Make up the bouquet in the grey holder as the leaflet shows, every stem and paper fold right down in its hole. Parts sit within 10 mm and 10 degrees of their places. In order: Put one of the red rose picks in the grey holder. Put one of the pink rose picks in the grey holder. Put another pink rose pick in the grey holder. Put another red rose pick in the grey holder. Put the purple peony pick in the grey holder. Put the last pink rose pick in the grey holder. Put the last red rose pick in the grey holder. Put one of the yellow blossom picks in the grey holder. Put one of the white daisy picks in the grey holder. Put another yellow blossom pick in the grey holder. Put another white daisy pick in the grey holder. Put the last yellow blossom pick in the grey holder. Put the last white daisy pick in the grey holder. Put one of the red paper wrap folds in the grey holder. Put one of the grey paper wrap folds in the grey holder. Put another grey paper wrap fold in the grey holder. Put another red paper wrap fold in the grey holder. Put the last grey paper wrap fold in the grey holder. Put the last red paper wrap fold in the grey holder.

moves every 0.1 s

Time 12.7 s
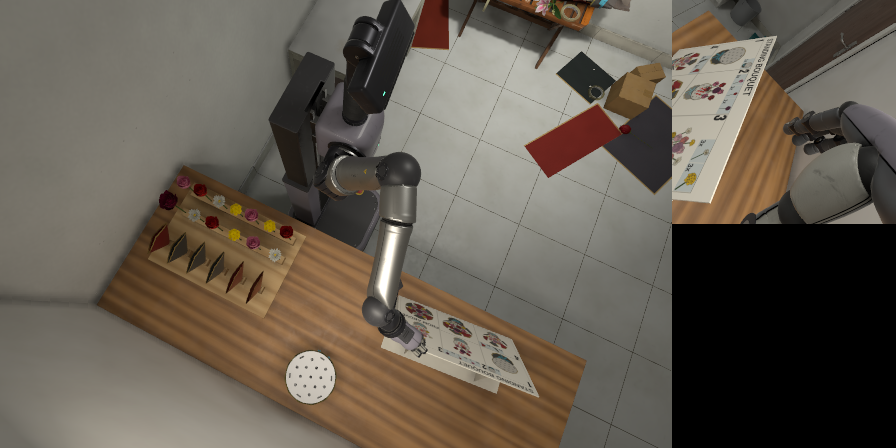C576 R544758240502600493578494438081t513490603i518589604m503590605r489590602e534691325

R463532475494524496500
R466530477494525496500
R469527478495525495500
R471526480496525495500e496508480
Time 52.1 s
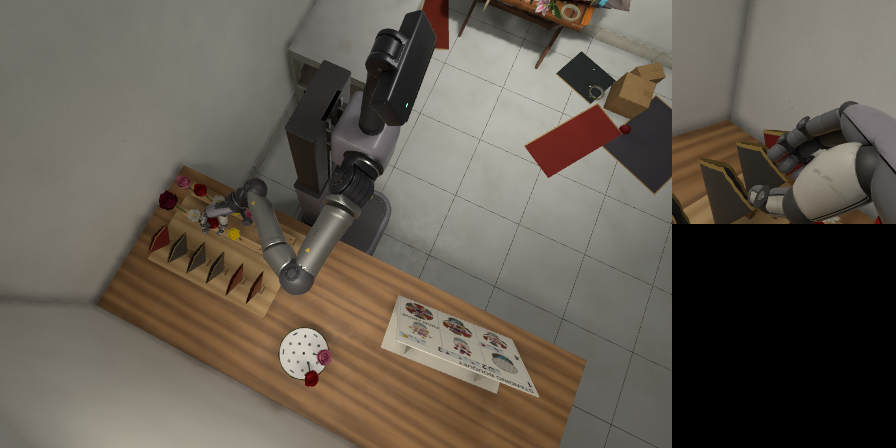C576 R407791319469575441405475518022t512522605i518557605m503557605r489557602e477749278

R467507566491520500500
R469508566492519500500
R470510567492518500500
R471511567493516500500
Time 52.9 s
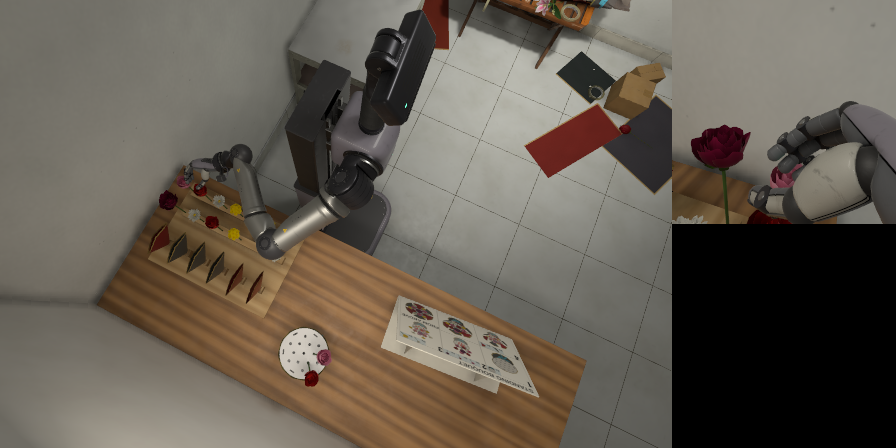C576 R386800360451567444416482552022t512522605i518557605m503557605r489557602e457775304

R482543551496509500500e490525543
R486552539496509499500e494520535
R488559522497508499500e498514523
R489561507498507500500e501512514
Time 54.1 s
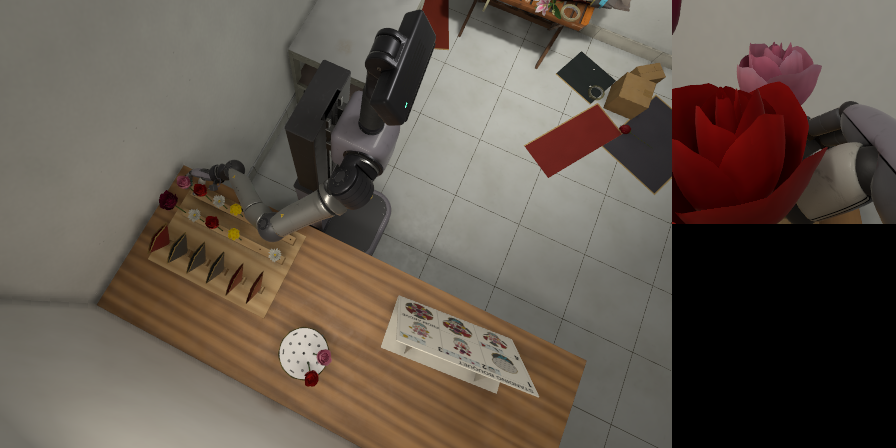C576 R372835364445564447423486563022t512522605i518557605m503557605r489557602e455785319

hold
hold
R501499500
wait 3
R501498500
hold
hold
R505498501t500507500i500496500m500495500r500496500
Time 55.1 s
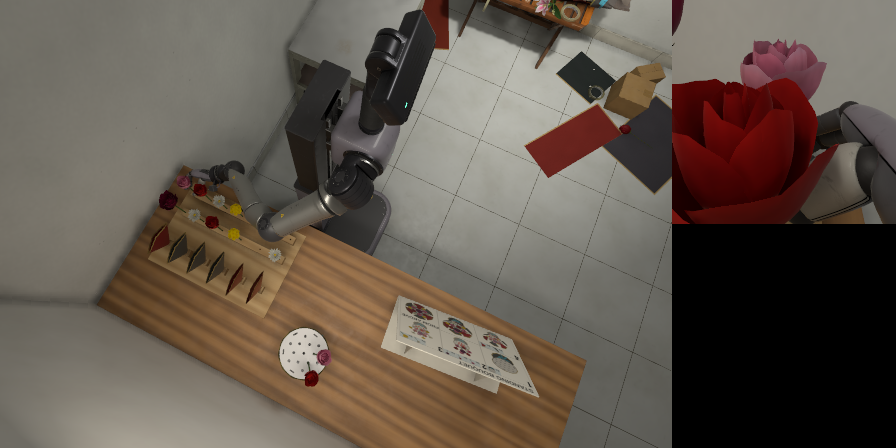C576 R372835364445564447423486563022t512522605i518557605m503557605r489557602e455785318

R507499503
R507499503m500495500r500496500
R505499502t500506500i500496501m500495500r500496500
Rt500506500i500496501m500495500r500496500
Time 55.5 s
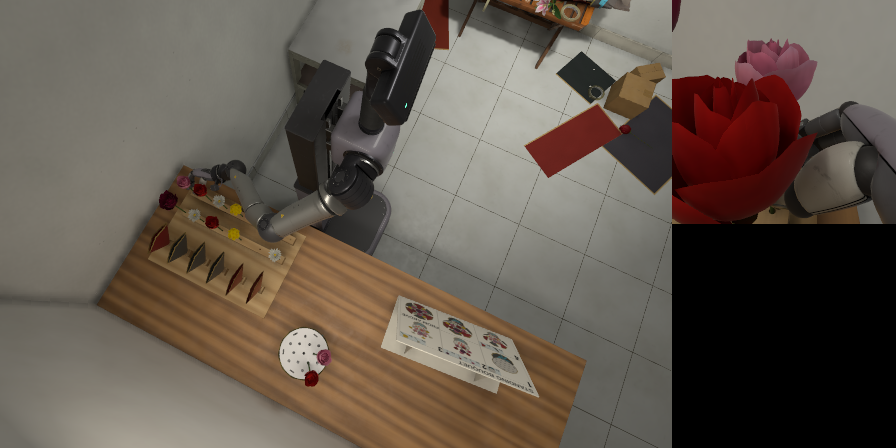C576 R373835365444564447423486563011t513529605i518553605m503551605r489553602e455785318

Rt500506500i500495500m500495500r500496500
Rt500506499i500493499m500494499r500496500
Ri500493500m500494500r500496500
R501495500t500501500m500499500r500496500
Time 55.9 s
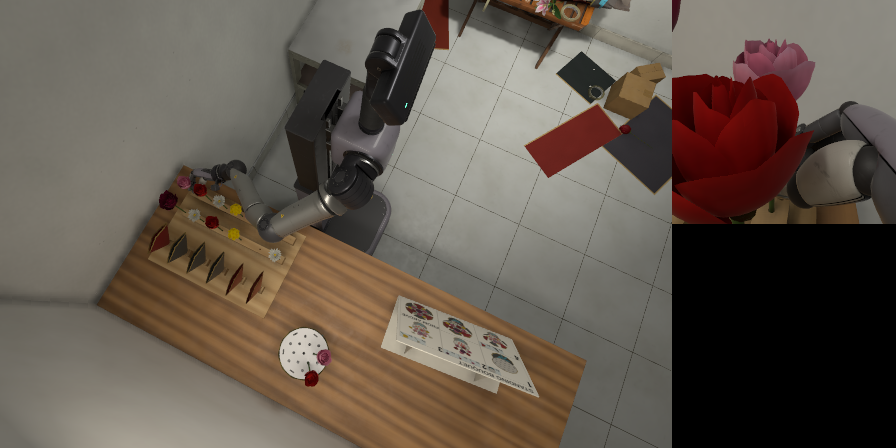C576 R373835365445564447423486563000t513534605i518547606m503545606r489548602e455785318

R501490500t500506498i500498498m500500499r500493500
R501483500t501511496i499496497m500499498
R501477501t501513496i500498498e499494493
R501474500t501509497i500497499m500497499r500497500
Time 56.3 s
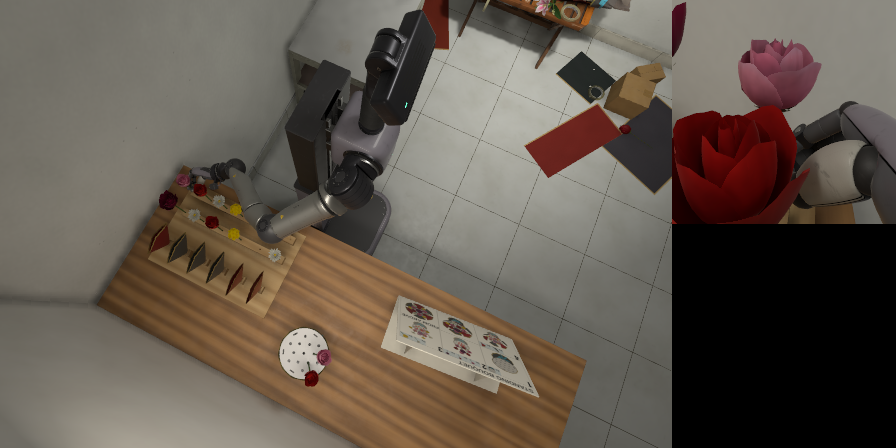C576 R373831365444564447424486563000t513535604i517546605m503546605r489541602e455784317

R501474500t500506498
R501478500
R501484500
R501490501
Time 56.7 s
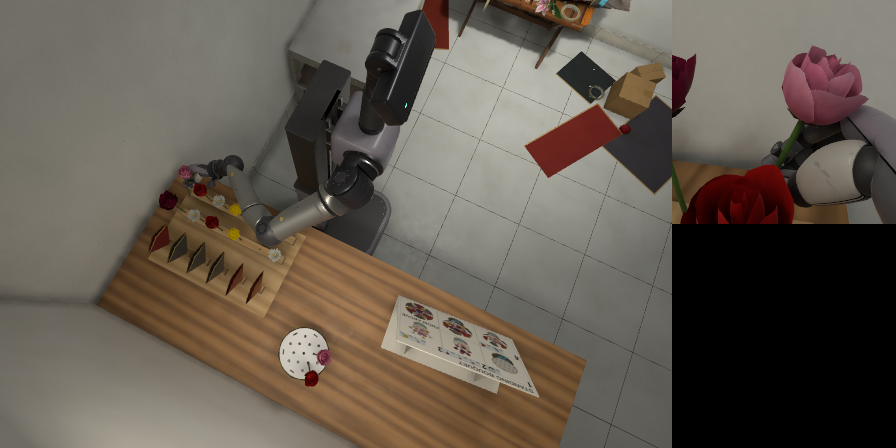C576 R373824365445564447423486563000t513536604i518546605m503546605r489540602e454781314

hold
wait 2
R502499500
hold
R502497500
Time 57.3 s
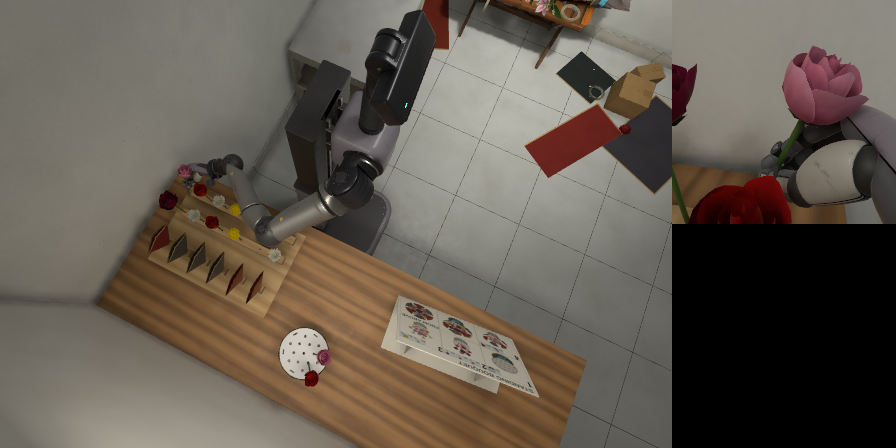C576 R373823365444564447423486563000t513536604i518546605m503545605r489540602e454781314

R502489499
R503477496
R507464489e502486481
R511455481501498500500e505482473
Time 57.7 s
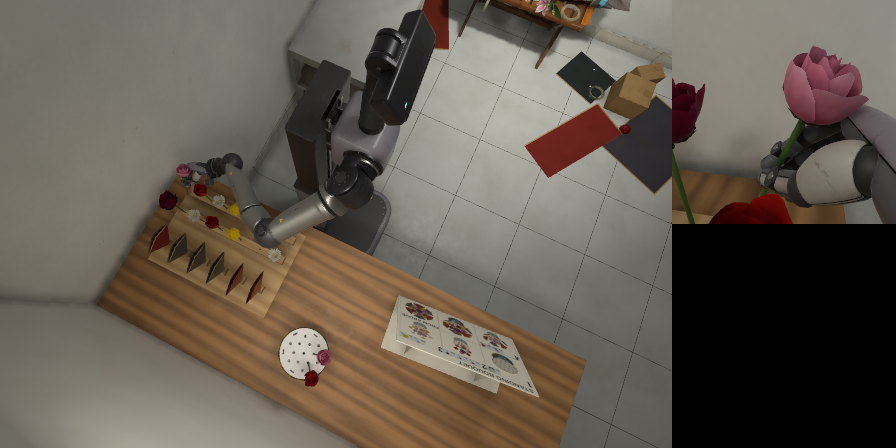C576 R374818364444564447423486563000t513536604i518546605m503545605r489540602e454778312

R518451470502497500500
R523450459504495501500
R529455450504494501500t500506498i499496499m501497499
R532461443505492501500t500507497m501496498
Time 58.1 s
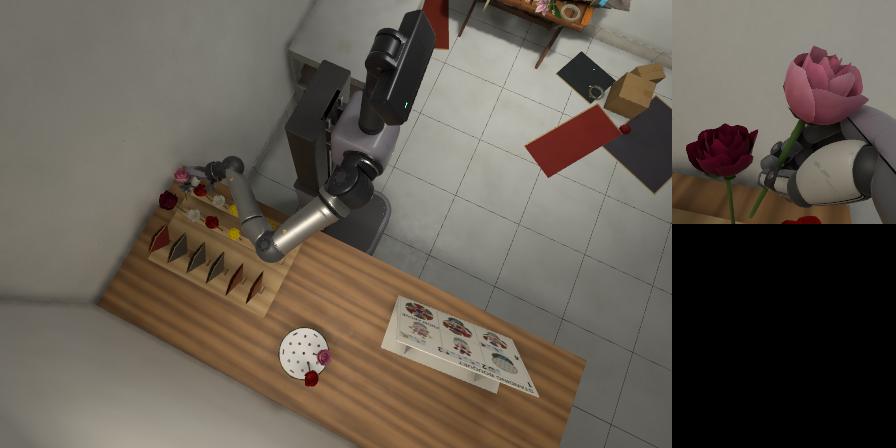C576 R380803352446565447421483559000t513536604i518545605m503545605r489540602e458770299

R534467439506491501500i499496498
R535472437507490501500
R536478435508488501500
R537482434509487500500i500497499
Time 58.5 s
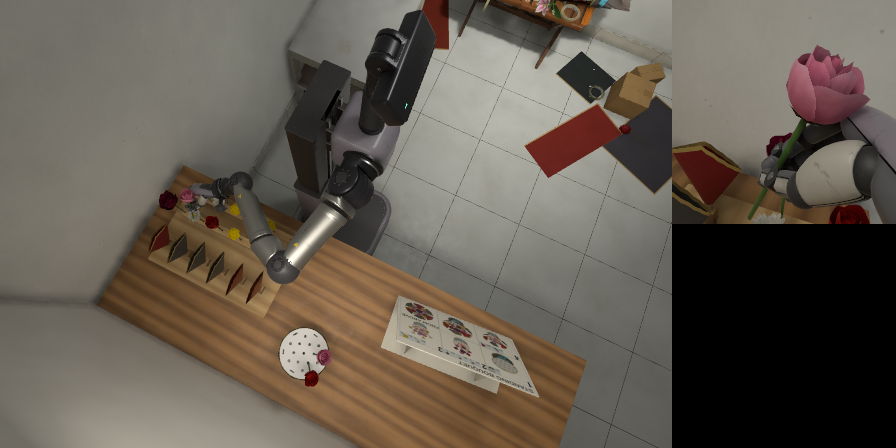C576 R390794333451569447416478550000t513536604i517545605m503545605r489540602e469758284

R537486433509485499500
R537488433510484498500e552452473
R537490434511483498500
R538492434511481497500
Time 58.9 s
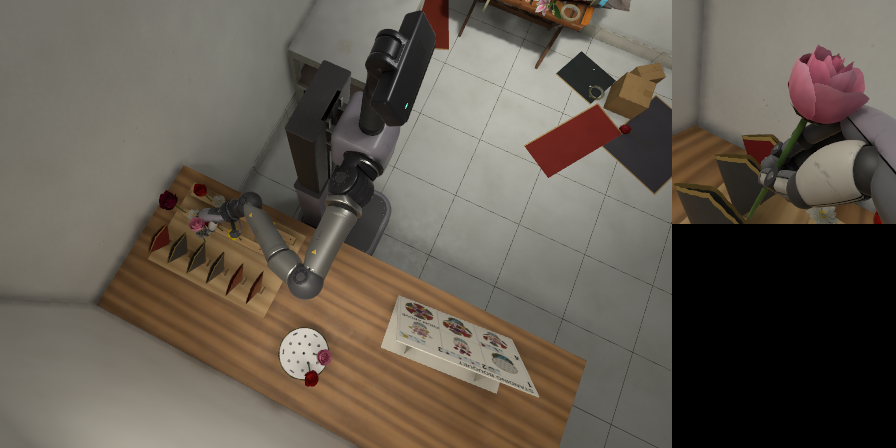C576 R402790311460575447409475533000t513536604i517545605m504545605r489540602e485743274

R538494434511480495500
R539497434511479494500
R539499435511478492500t499507498
R539500436510477491500
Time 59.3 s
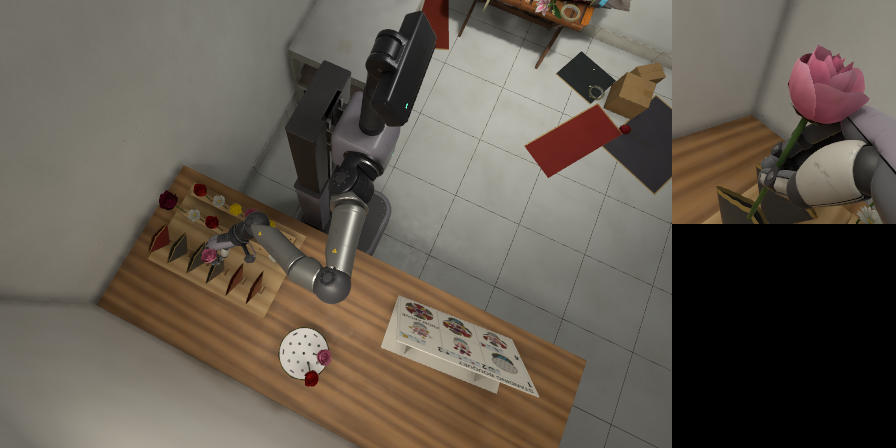C576 R414790290476583450403478509000t513536604i517545605m504545605r489540602e501731272

R540501437509477490500
R540503438508476489500
R541503438507476489500
R542504439506477488500
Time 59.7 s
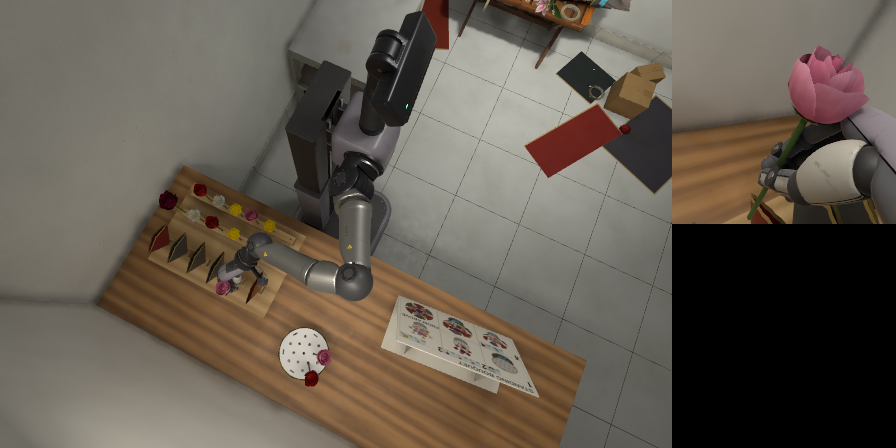C576 R427791271498589455402489483000t513537604i517545605m504545605r489540602e513724273

R543504438504478488500
R544505439504478489500
R545506438503479489500
R545507438502481490500
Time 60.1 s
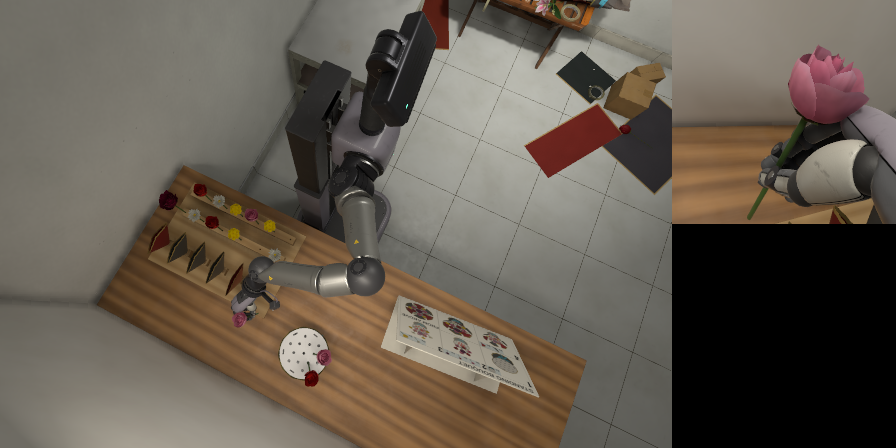C576 R441793251520590461409503460000t513537604i517545605m504545605r489540602e518719276

R544508438501483491500
R544508438501484492500
R542509439501486492500
R539510440500487493500
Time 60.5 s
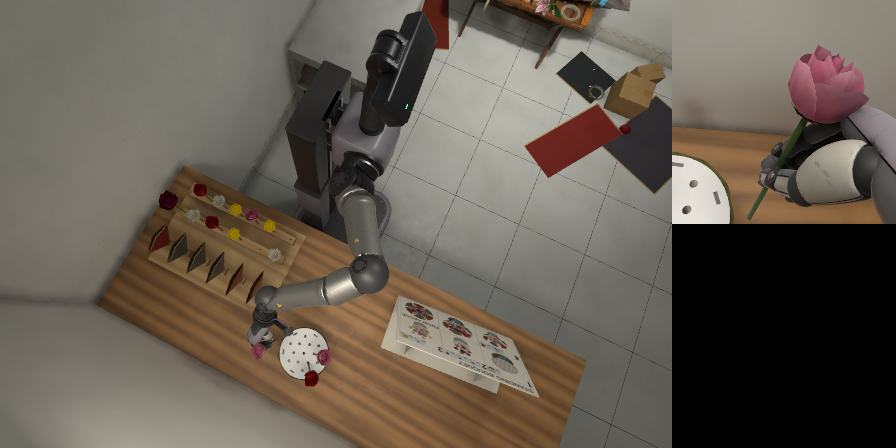C576 R456796232535588468418512444000t513537604i517545605m504545605r489540602e520717277

R534512445500490494500
R529515452500491496500
R521519465500493497500
R515523477499495498500
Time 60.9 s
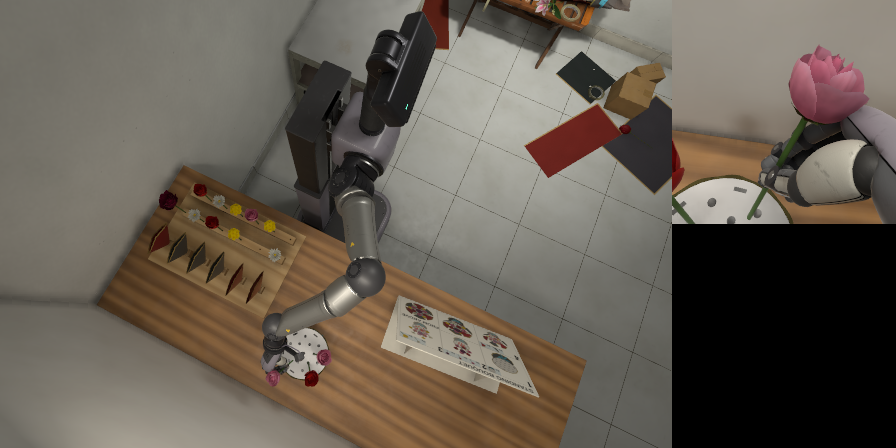C576 R465801215543586473425517436000t513537604i517545605m504545605r489540602e518720275

R509523490499497498500
R506519497t498506498
R504512501
hold
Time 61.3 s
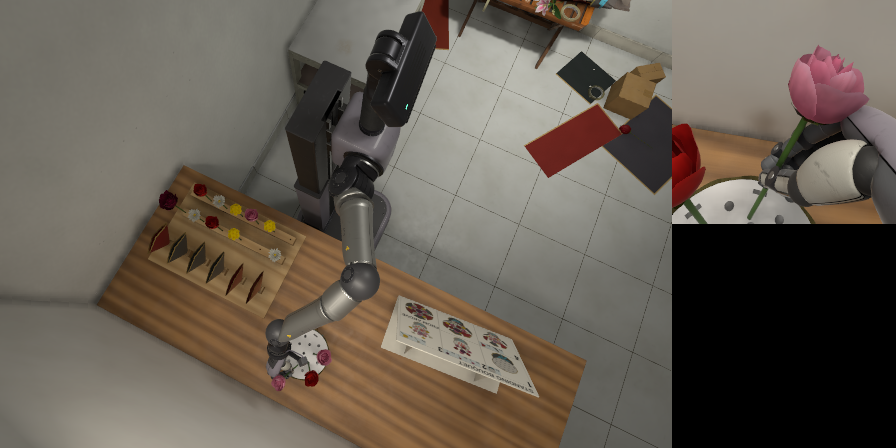C576 R468807213545585474427518434000t513536604i517545605m504545605r489540602e515724273

hold
hold
hold
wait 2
R498501502
